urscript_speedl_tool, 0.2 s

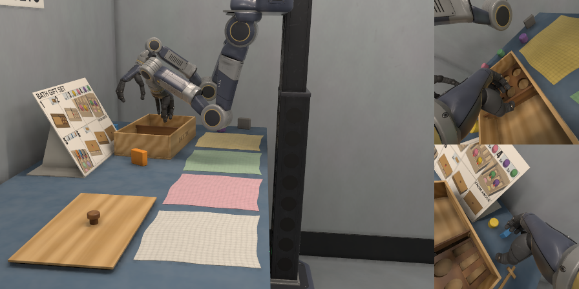R -349 304 1888, 10 99 -3, -94 8 -32, 64, tips 15 7 124, 21 86 126, 4 87 125, -12 87 121, -28 89 109. L -192 361 1769, 1 100 5, -22 5 -98, 30, tips 15 -24 124, 21 -69 125, 4 -69 125, -12 -70 121, -27 -72 109. Base. Camera 475, 0 26 97, 100 -2 0

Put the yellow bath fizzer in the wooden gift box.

speedl(in_tool([0.034, 0.156, 0.021, 0.15, 0.15, 0.65]), a=5) # right
rq_move(84) # right
set_thumb([0.000, 0.000, 0.000]) # right
set_index([0.000, 0.000, 0.000]) # right
set_middle([0.000, 0.000, 0.000]) # right
set_ring([0.000, 0.000, 0.000]) # right
set_little([0.000, 0.000, 0.000]) # right
speedl(in_tool([0.018, 0.101, -0.115, -0.09, -0.02, -0.15]), a=5) # left
rq_move(176) # left
set_thumb([0.000, 0.000, 0.000]) # left
set_index([0.000, 0.000, 0.000]) # left
set_middle([0.000, 0.000, 0.000]) # left
set_ring([0.000, 0.000, 0.000]) # left
set_little([0.000, 0.000, 0.000]) # left
set_base([0.000, 0.000, 0.00])
